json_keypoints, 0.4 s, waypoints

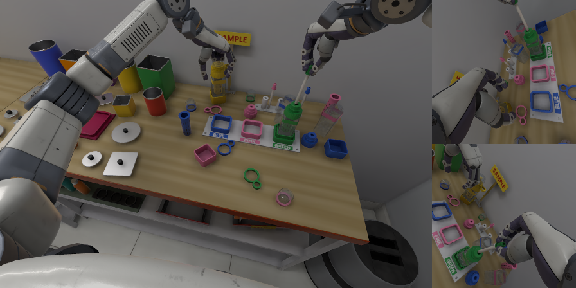R 615 -109 270, 11 -4 -99, 86 51 8, 4, tips 15 33 124, 23 52 125, 6 52 126, -10 42 59, -22 40 53. L 650 139 193, 1 0 -100, -50 87 0, 54, tips 15 -12 124, 23 -81 125, 7 -81 125, -10 -40 66, -21 -39 60. Base. Camera 123 17 530, 60 14 -79, 23 -97 0
{"right": {"points": [601.7, -104.1, 388.8, 604.8, -115.1, 268.7, 625.5, -102.8, 270.6], "thumb": [15.5, 33.1, 124.4], "index": [23.3, 52.2, 125.2], "middle": [6.4, 52.4, 125.7], "ring": [-10.0, 42.2, 58.7], "little": [-21.9, 40.4, 53.4]}, "left": {"points": [649.3, 138.9, 313.3, 631.4, 171.0, 193.2, 668.3, 107.0, 193.4], "thumb": [15.4, -12.3, 124.2], "index": [23.3, -81.1, 125.4], "middle": [6.5, -81.3, 125.4], "ring": [-9.8, -40.3, 66.1], "little": [-21.4, -39.0, 59.7]}, "base": [0.0, 0.0, 0.000]}

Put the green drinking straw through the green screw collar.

{"right": {"points": [601.9, -105.4, 377.7, 606.8, -115.3, 257.8, 624.0, -105.2, 259.4], "thumb": [14.7, 39.8, 122.5], "index": [23.0, 49.9, 124.7], "middle": [6.1, 48.3, 123.7], "ring": [-10.0, 42.2, 58.8], "little": [-21.7, 40.3, 53.5]}, "left": {"points": [649.2, 138.9, 313.3, 631.4, 171.0, 193.2, 668.2, 107.1, 193.3], "thumb": [15.5, -12.1, 124.2], "middle": [6.5, -82.0, 125.4], "ring": [-9.8, -40.3, 65.3], "little": [-20.8, -39.2, 59.2]}}
